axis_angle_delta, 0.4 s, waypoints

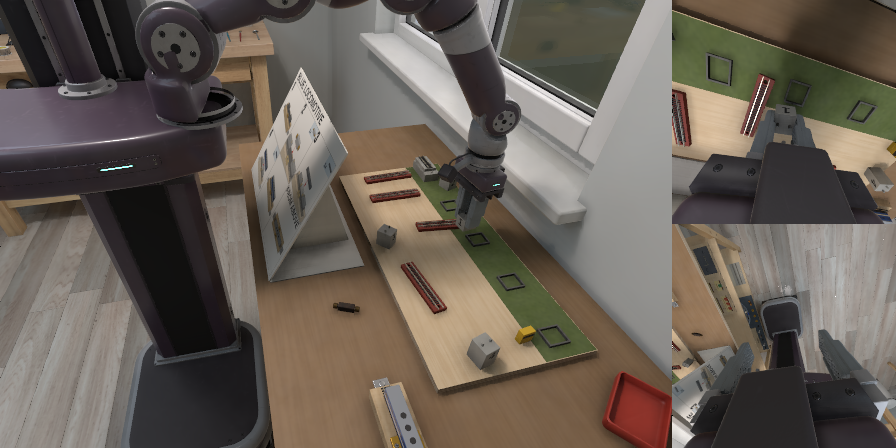R 344 -67 384, 0 0 -100, 0 -100 0, 94. L 127 673 74, 1 0 -100, 99 13 1, 27. Base. Camera 687 267 576, -75 17 -64, 22 98 1

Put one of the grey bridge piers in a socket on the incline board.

right position: -0.2 0.0 0.1; rotation: 0.46 -0.89 -0.01 0.1
left position: -9.9 2.3 -0.3; rotation: -0.03 0.11 -0.99 5.6; gripper: 1.7
base: 0.0 0.0 0.0
